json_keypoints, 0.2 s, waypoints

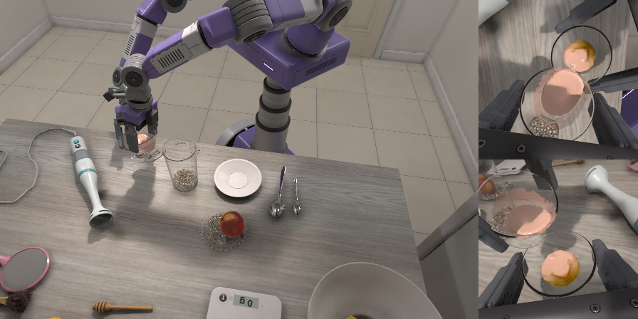R 633 31 64, 32 83 -46, 93 -37 0, 86. L 623 83 117, 15 0 -99, -85 -51 -13, 85. Camera 788 764 799, -40 -51 -77, -80 59 2
{"right": {"points": [593.7, -68.8, 119.1, 583.3, 49.9, 64.4, 682.0, 11.2, 64.3]}, "left": {"points": [604.5, 83.2, 236.0, 578.1, 56.6, 110.5, 667.5, 110.2, 124.4]}}

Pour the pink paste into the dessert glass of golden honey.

{"right": {"points": [593.8, -69.0, 119.1, 586.9, 48.4, 64.4, 678.2, 12.6, 64.0]}, "left": {"points": [600.7, 94.9, 236.3, 581.4, 62.5, 112.7, 662.2, 112.0, 124.0]}}
